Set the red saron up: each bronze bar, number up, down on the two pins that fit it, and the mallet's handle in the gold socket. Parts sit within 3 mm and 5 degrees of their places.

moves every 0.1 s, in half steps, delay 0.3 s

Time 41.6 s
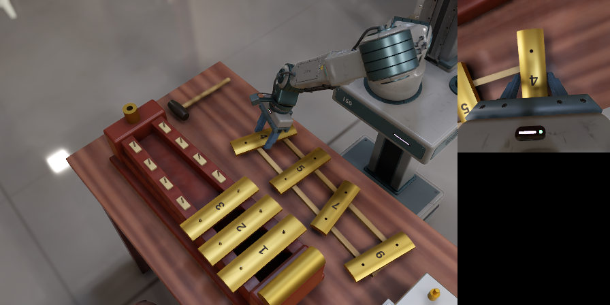C554 R501777462462591486464500593058e563661422

R500500500500500500460
R500500500500500500460
R500500500500500500490
R500500500500500500490
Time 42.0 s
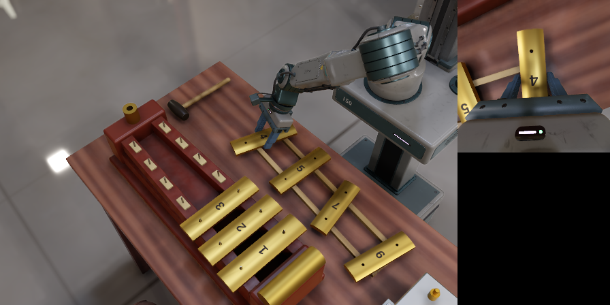C554 R501777462462591486464500593052e563661422

R500500500500500500490
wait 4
R500482500
R500460500e525462517
R500426498e546430538
R505400497500498502500e566412556
R506390491500494502500e578406568
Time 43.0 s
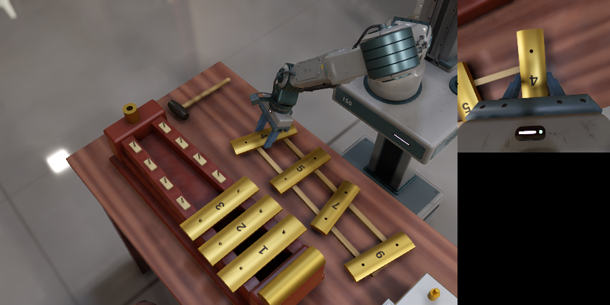C554 R501775462462592486463500593052e564660422

R505392485500492500500
R494398470500492500500
R483404460500490502500e566470529
R468418443500488502500
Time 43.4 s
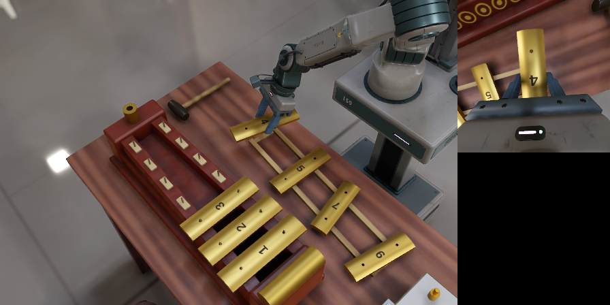C554 R502756461463592485461499592052e576644432

R457434430500488502500
R444454422500488502500
R441472419498488502500
R437486418498488502500
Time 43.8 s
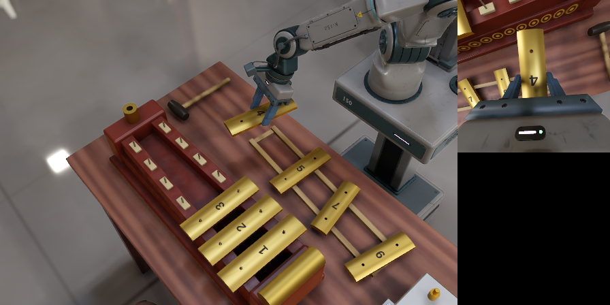C554 R498738451464592482454499589052e589636439

R437494418500490502500e461542460
R435498418500490500500e458548457
R437500416500490500500
R435500418500490502500
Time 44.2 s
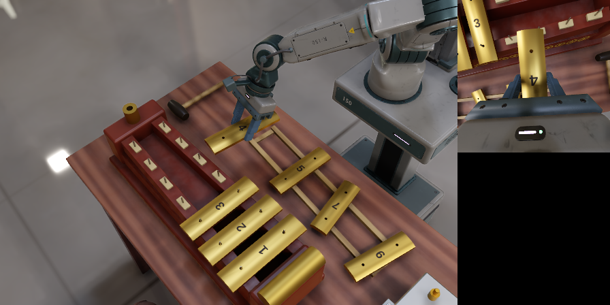C554 R485734434465591479447499585052e585641432

R436500420498490502500
R438500422498490502500
R441502427498490502500
R454506444500492502500
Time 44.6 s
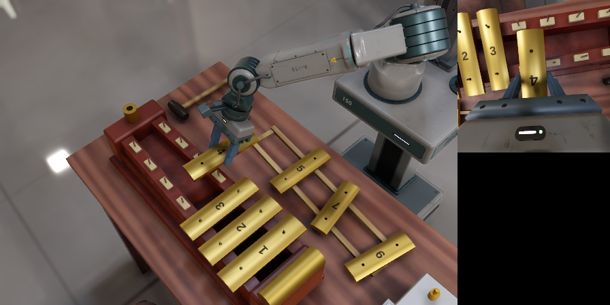C554 R472735417467592477441499581052e576652424

R470508464500494502500
R487502483
hold
R500492502
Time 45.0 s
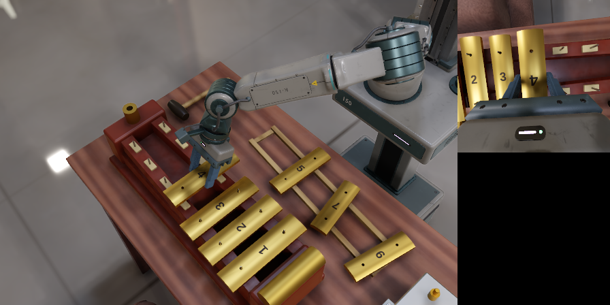C554 R461737403469592475436499577052e566661421

hold
hold
hold
hold
hold
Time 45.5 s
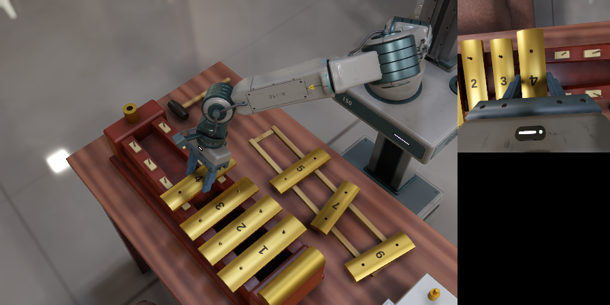C554 R460737402469592475435499576052e564663420

hold
R502498502
R502504500
R502512500e500512492
R502516500e498514491
R502522502e495512493
R502524502e495508497
R502522502e495508497
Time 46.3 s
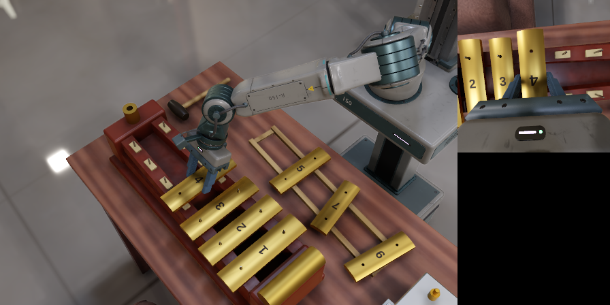C554 R460739402469592475435499576052e564664419

R502514500e496506497
R502504500e498502498
Re498498500
R502496502
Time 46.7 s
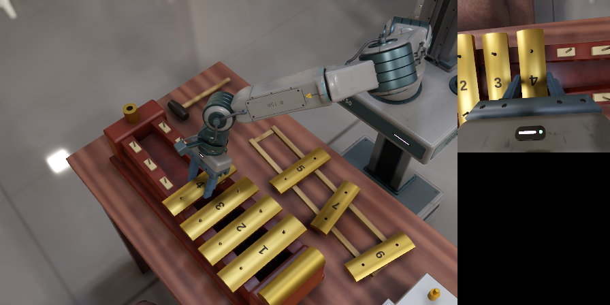C554 R460745402469592475435499576052e563666418

hold
hold
hold
R502500500500500500510
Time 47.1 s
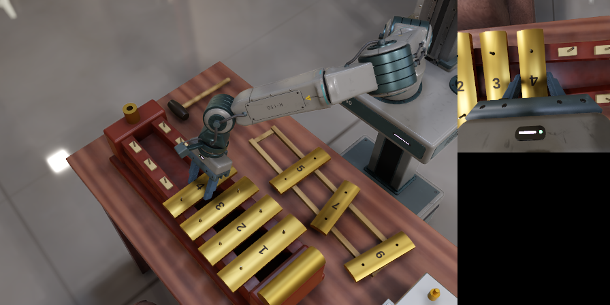C554 R460746402469591475435499576052e563666418

R502500500500500500505
hold
hold
hold
hold
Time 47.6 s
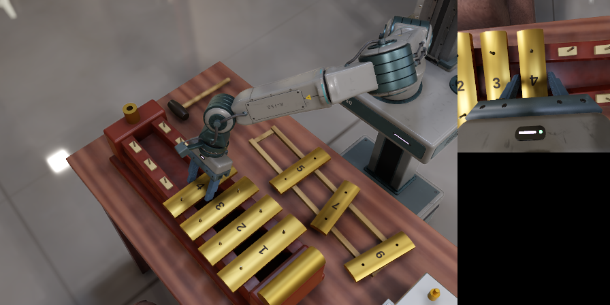C554 R460746402469591474435499576057e563666418

hold
hold
R500502500
hold
R498500500
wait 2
R504482503
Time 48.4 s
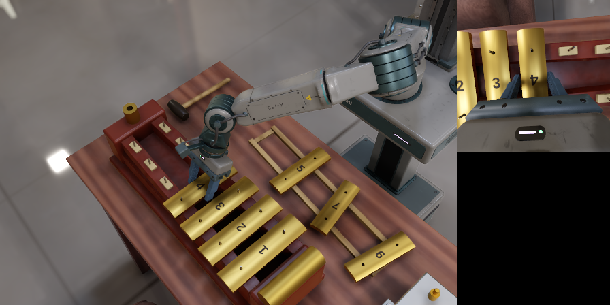C554 R460747402469591474435499576057e563667418

R509460508
R520434514
R533424519
R557442530500502498500
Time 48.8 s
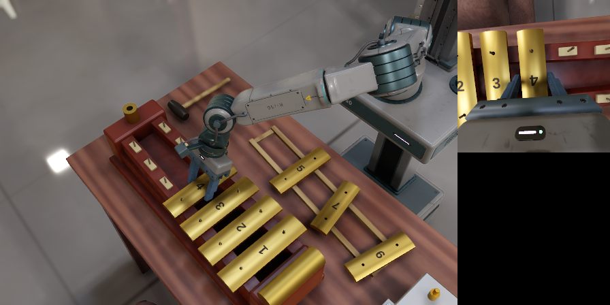C554 R460745402469592475435499576057e563666418

R582472539
R596492541502502498500
R598500542502502498500e582456520
R597510544502502498500e577462521
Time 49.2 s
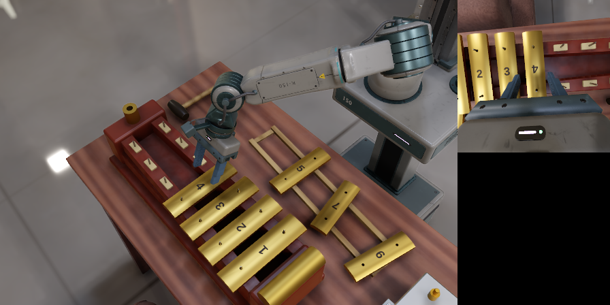C554 R467732406469592475436499577057e571656422

R595520543502502498500e572464526
R591532543502502498500e562468527
R588546540e550476524
R580558536500502498500
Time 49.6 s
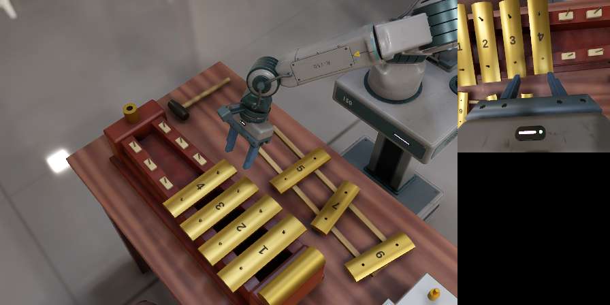C554 R487732415469592476437499578057e588646426

R575566533
R573570533502502498500
R573572533502502498500e509498504
R568574530502502498500e502510488
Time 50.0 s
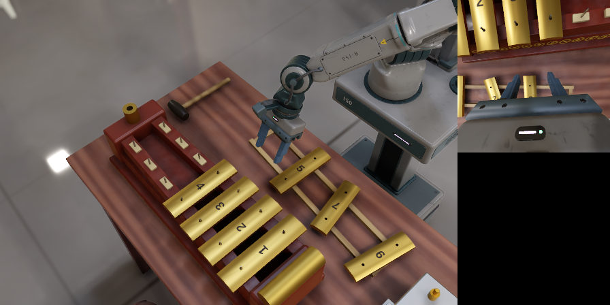C554 R506741423469592476438499578057e599640432

R558576526500502498500e496524471
R537566518e492534458
R519548508
R505526503
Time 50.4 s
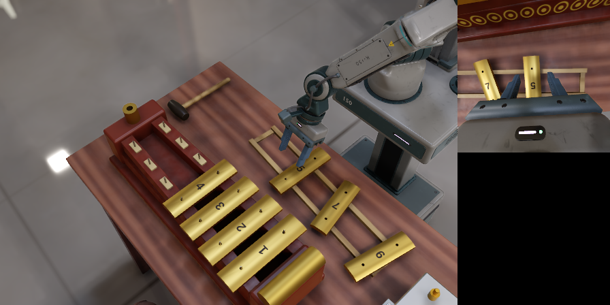C554 R521756429470593478439499579057e600639433

hold
hold
hold
hold
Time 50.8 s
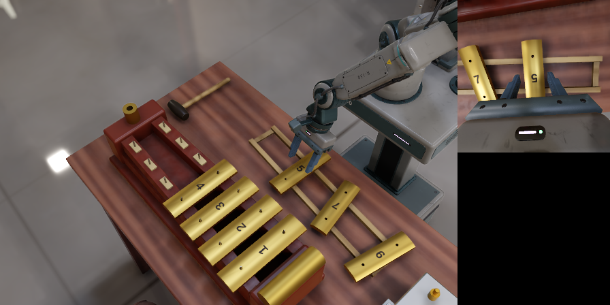C554 R526766432470593478439499580057e599646425

hold
R500500498
hold
hold
hold
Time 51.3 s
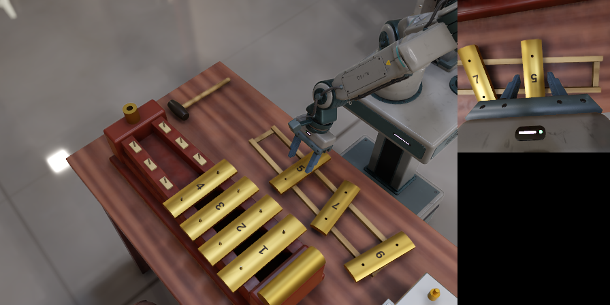C554 R526766432470593478439500580057e599646425

R500514500
R500528500
R498536498
R500536500
R500532500
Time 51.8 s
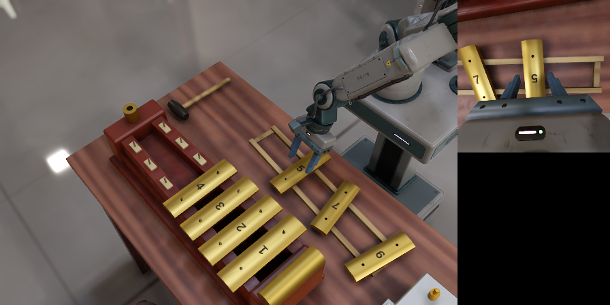C554 R526767431470593478439500580057e599647424

R500528502
R500516500
hold
hold
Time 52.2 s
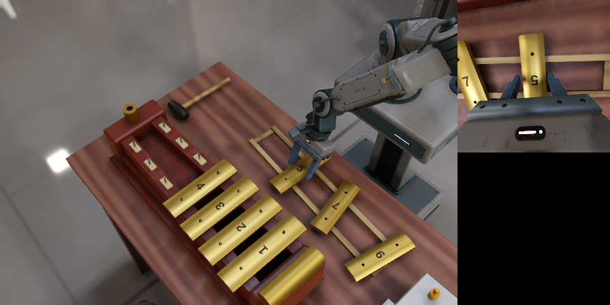C554 R526775431470593478439500580057e596655417

hold
R500500500500500500460
R500500500500500500460
R500500500500500500460
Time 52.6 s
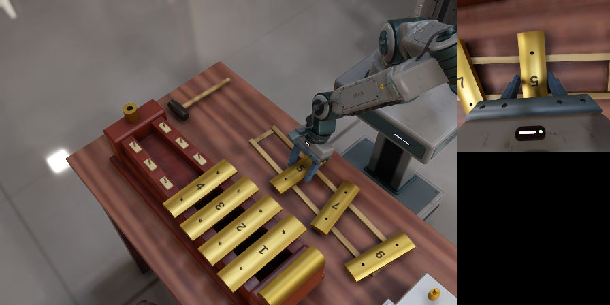C554 R526777431470593478439500580057e596657416

R500500500500500500490
R500500500500500500490
R500500500500500500490
hold
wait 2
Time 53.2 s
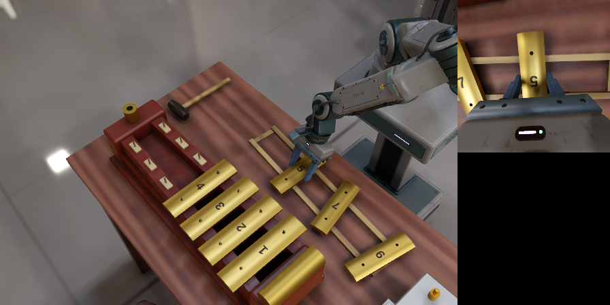C554 R526777431470593478439500580051e596657416

hold
R500480500
R500458502e513454537
R495424507500500500500e519420571
R492398511e521400602
R483388515e520400616
R474390517e523426602
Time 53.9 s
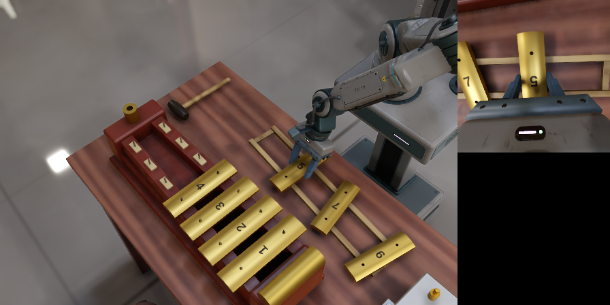C554 R526772431470593478439499579051e597653419

R459398512500498502500e521460567
R442406507e511484529
R423420497e486504497
R411438488e463514480
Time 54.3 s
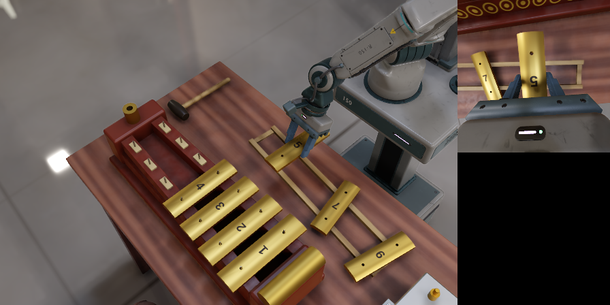C554 R522750434471593478439500579051e601635439

R402458481500498500500e440524466
R397474476e427532459
R394488471500498502500e419540457
R396496469e418546461
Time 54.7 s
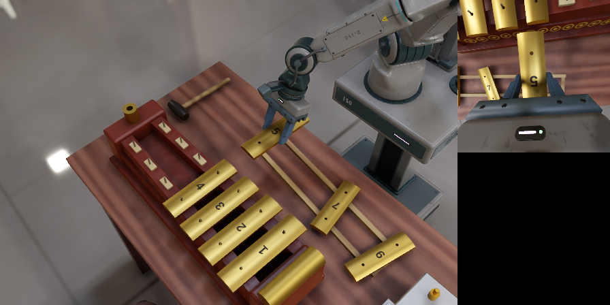C554 R506735433471593478438499579051e599634441

R396498467498498502500e417550467
R396498467498498502500
R396500467
R396500467500498502500
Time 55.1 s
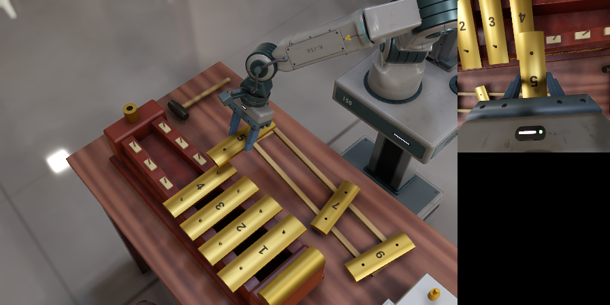C554 R484734427471593478437499578051e583642432

R400500468
R406502469
R427504475498498502500
R450506484
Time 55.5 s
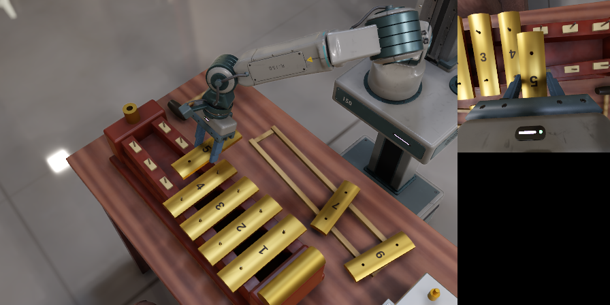C554 R462735421472593478436499577051e565654427

R475502491
hold
hold
hold
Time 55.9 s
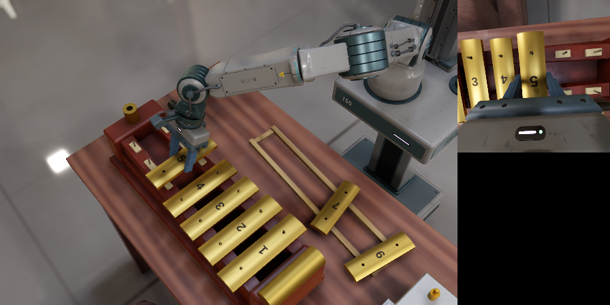C554 R448738416472593477435500576051e551664427

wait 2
R502494502
hold
R502494502
hold
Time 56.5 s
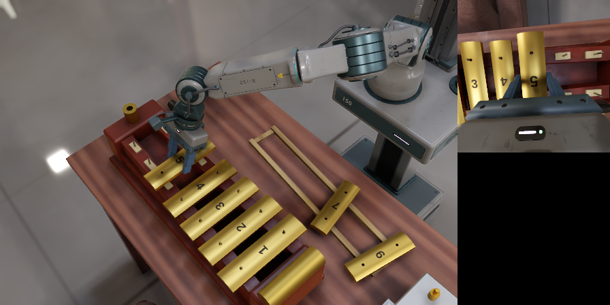C554 R448738416472593477435500576051e551664427

hold
R502498500
R504504501
R504512501
R502516502
R502522502
R502524502
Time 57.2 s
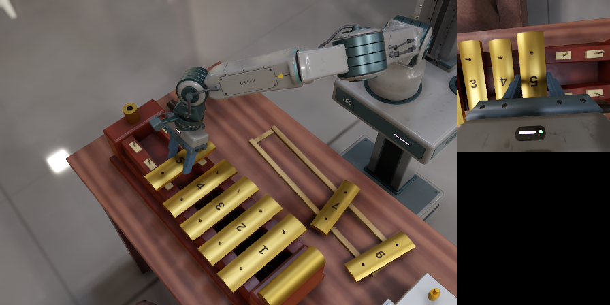C554 R448739416472593477435499576051e551665427

R502520500
R502514500
R502506502
hold
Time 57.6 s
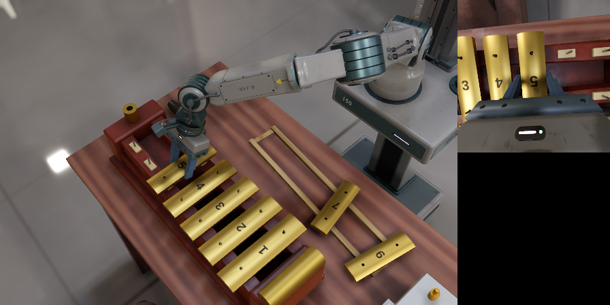C554 R448745416472593476435500576051e550666426

R500496502500500500500
hold
R500500500500500500510
R502500500500500500505
hold
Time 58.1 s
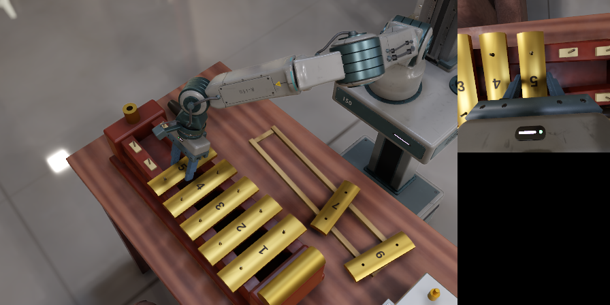C554 R448746416472593477435499576051e549667426

R500502500
hold
hold
hold
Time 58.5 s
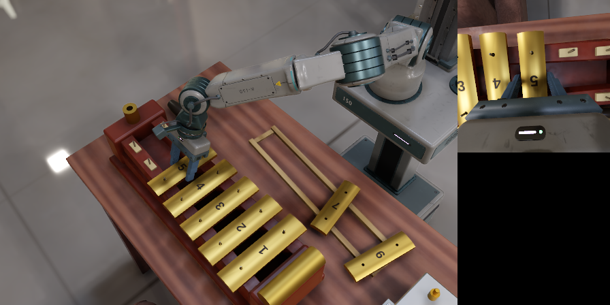C554 R448746416471593477435499576056e549667426

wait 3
R500500500
hold
hold
R504482503
R509460506
R521432508e530466504
R538422505e545458501
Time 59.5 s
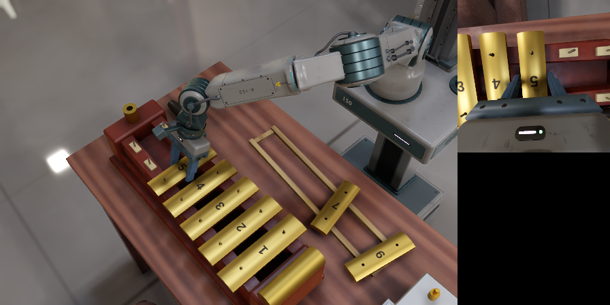C554 R448746416472593477435499576056e549667426

R563442490500502500500
R587474472500504502500
R600494461500506502500
R602498459
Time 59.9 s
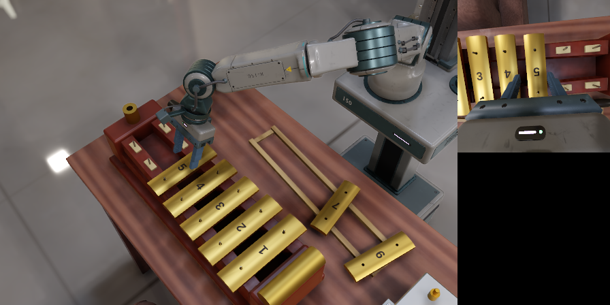C554 R454733417471593476435499576056e555661427

R602500459500504500500
R602500461500506500500
R602500459500506500500e599484495
R602500459500504500500e598490499
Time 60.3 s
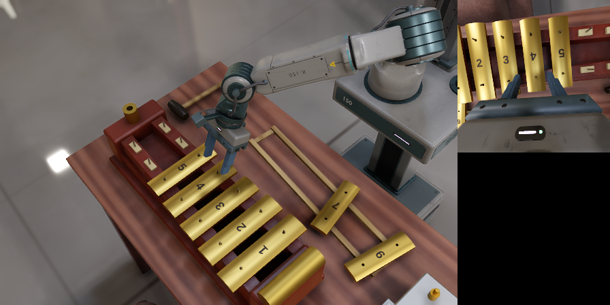C554 R474731409469592477438499578056e574652424

R600500461500504502500e597492503
R600500461500504502500e595494506
R600504461500504500500e593500506
R600512461500506500500
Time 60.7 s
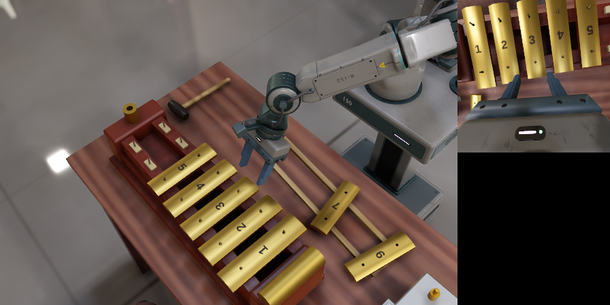C554 R495731401468592478441499581056e595648423

R598520460500506500500
R597528462498504502500
R593536463498504502500
R592544465500504500500
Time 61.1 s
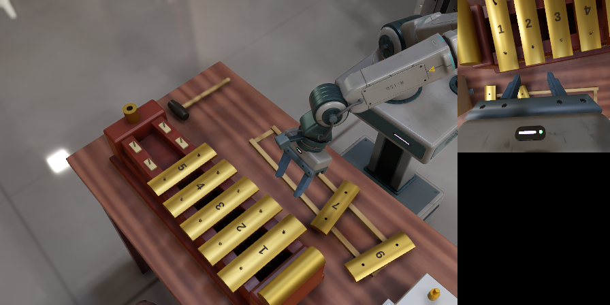C554 R516732392466592478444499583056e614648425

R591546463500504500500
R591548463500504500500e575544503
R591548465500504500500
R591548465500504502500
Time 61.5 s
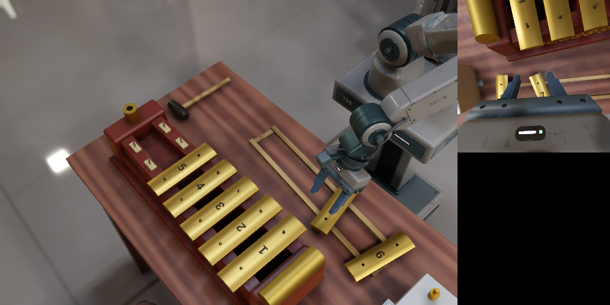C554 R536740384465591479447499585056e631653426

R589548464498504502500
R589548464498504500500
R583554463500504500500
R572558465500504500500
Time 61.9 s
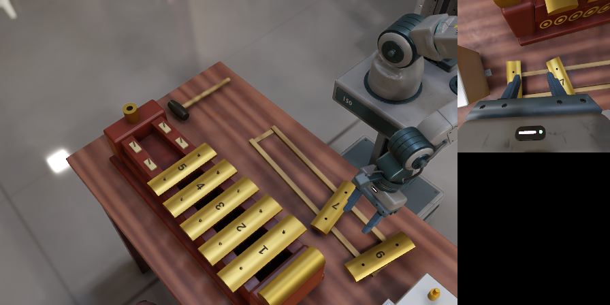C554 R555750377463591479449499586056e647662428

R546554472
R518544481
R500526492
R498510498500500500500e503512495
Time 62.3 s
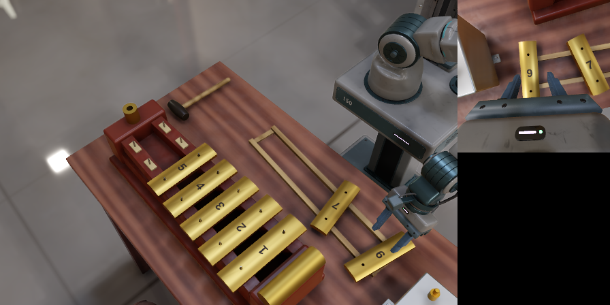C554 R572762369462590480452499588056e658673429

hold
hold
R492514498
R489528496
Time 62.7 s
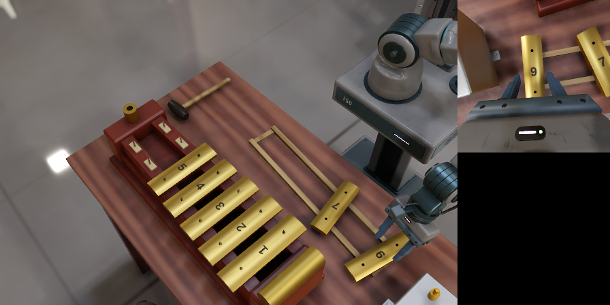C554 R572767368462590480452499588056e659678427

R487536493
R487532491
R487530493
R487526495
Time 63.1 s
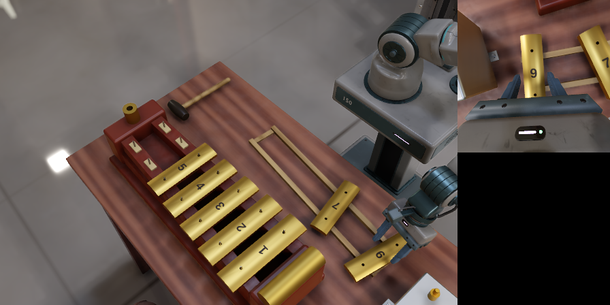C554 R571771367462590480452499588056e658679426

R492516498
hold
hold
R500500500500500500460
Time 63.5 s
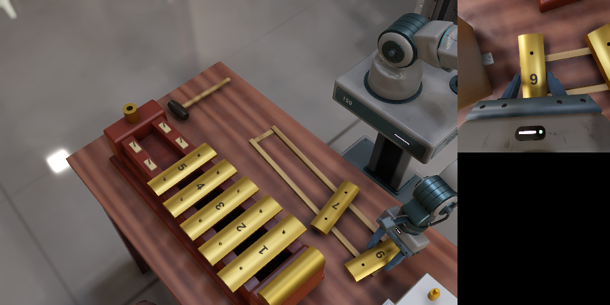C554 R568777366462590480452499588056e656682422

R500500500500500500460
R500500500500500500460
R500500500500500500490
R500500500500500500490
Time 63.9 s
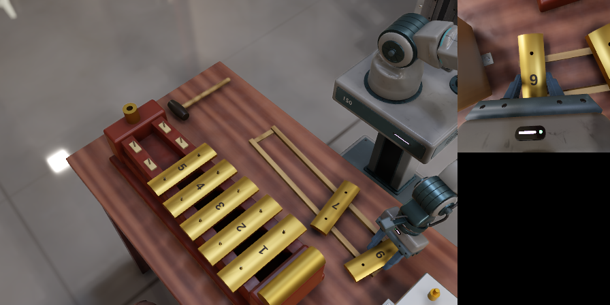C554 R568777366462590480452499588050e655683421

R500500500500500500490
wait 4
R500480500
R498456502
R485426513
R475406532e497446528
R462402548498498502500e489436533
R454410556500496502500
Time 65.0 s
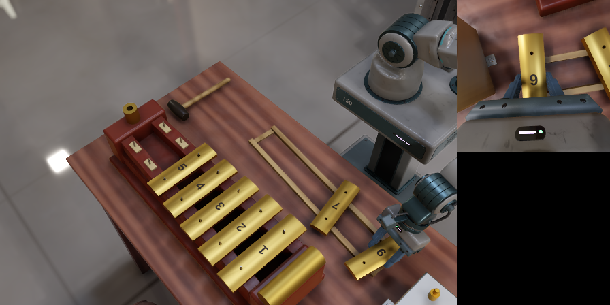C554 R568772366462591480452499588050e655681422

R447420561500496500500
R443424560500496500500
R435430559
R428436557500496502500
